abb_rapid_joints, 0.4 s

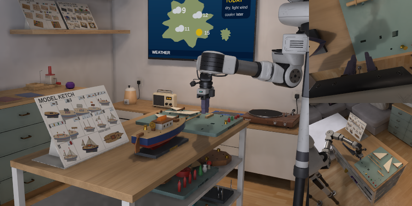R joints -56 100 94 124 84 81 -68, 639 -37 121, 0 0 -100, 2 -100 0, 26. Torso joints 637. Base. Camera -153 1639 521, 54 -82 -19, -84 -55 0
MoveAbsJ [-56.2,100.1,94.3,123.9,84.0,81.1,-68.0], vmax, fine, tool0;
g_MoveTo 26.4;
Set_torso [637.0];
Set_base [0.0,0.0,0.0];

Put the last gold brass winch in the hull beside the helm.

MoveAbsJ [-40.7,98.4,97.4,123.9,87.0,79.2,-83.5], vmax, fine, tool0;
Set_base [0.2,-0.2,0.0];
